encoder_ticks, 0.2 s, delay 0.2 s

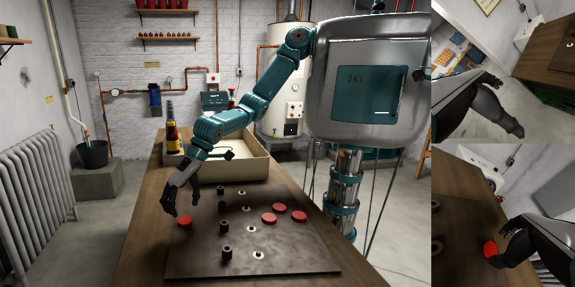R joints 34 25 -3 59 10 -58 23, 573 -463 66, 0 0 -100, 88 -48 0, 54, tips 15 12 125, 24 81 126, 6 82 126. L joints 64 38 -68 125 38 -97 73, 437 129 260, 0 0 -100, -100 0 0, 96, tips 15 12 123, 21 -106 124, 4 -106 125. Torso joints 473. Base. Camera 1066 -166 453, -87 -35 -34, -37 93 -1
2432,2334,2009,2723,2159,1390,2305,54,15,12,125,24,81,126,6,82,126,2782,2483,1280,3475,2482,941,2882,96,15,12,123,21,-106,124,4,-106,125,473,0,0,2048

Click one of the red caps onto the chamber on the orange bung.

2434,2330,2008,2699,2156,1412,2304,54,15,12,125,24,81,126,6,82,126,2782,2483,1280,3475,2482,942,2881,96,15,12,123,21,-106,124,4,-106,125,473,0,0,2048
